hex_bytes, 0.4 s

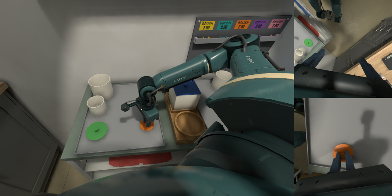R -1 500 341, 0 100 0, -50 0 87, 14. L -408 105 -31, 0 100 0, -76 0 -65, 110. Base. Head -40 45. Camera 1378, 0 71 71, 100 0 0

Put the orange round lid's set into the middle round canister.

7DE7EE6E0800800800FF4800800800800800800000800800800800800
